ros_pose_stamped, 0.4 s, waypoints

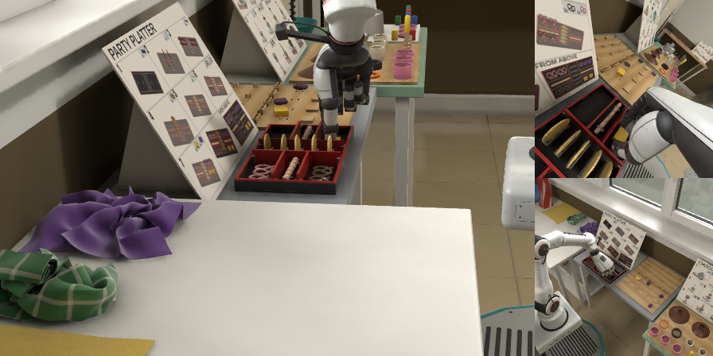R 508 56 761, -1 11 -99, 28 -95 -10, 18, tips 22 39 177, 22 93 178, 9 63 94, -14 59 84, -31 58 76. Base. Camera 169 1582 1266, 27 -89 -35, -96 -28 -4
pose: {position: {x: 0.5081, y: 0.0559, z: 0.7614}, orientation: {x: -0.989, y: -0.141, z: -0.004, w: 0.053}}
gripper: {position: 0.0179}
thumb: {thumb_x: 0.0221, thumb_y: 0.0387, thumb_z: 0.1768}
index: {index_x: 0.0215, index_y: 0.0933, index_z: 0.1782}
middle: {middle_x: 0.0094, middle_y: 0.0627, middle_z: 0.0945}
ring: {ring_x: -0.0144, ring_y: 0.0588, ring_z: 0.0841}
little: {little_x: -0.0306, little_y: 0.0577, little_z: 0.0762}
base: {forward: 0.0000, left: 0.0000, turn_left: 0.000}

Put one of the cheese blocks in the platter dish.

pose: {position: {x: 0.5079, y: 0.0557, z: 0.7657}, orientation: {x: -0.989, y: -0.142, z: -0.003, w: 0.049}}
gripper: {position: 0.0195}
thumb: {thumb_x: 0.0224, thumb_y: 0.0394, thumb_z: 0.1765}
index: {index_x: 0.0214, index_y: 0.0950, index_z: 0.1783}
middle: {middle_x: 0.0093, middle_y: 0.0627, middle_z: 0.0944}
ring: {ring_x: -0.0143, ring_y: 0.0585, ring_z: 0.0843}
little: {little_x: -0.0300, little_y: 0.0576, little_z: 0.0762}
base: {forward: 0.0005, left: -0.0008, turn_left: 0.000}
